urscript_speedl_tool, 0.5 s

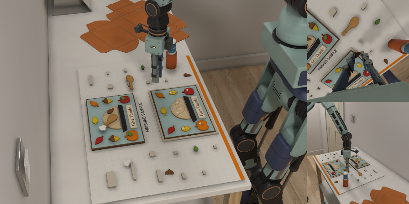R 8 943 1222, -1 100 0, 33 0 94, 24. Base. Camera 1018, 0 66 75, 100 1 0

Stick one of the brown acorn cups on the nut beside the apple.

speedl(in_tool([-0.109, -0.025, 0.019, 0.00, 0.00, 0.00]), a=5)
rq_move(221)
set_base([0.000, 0.000, 0.000])
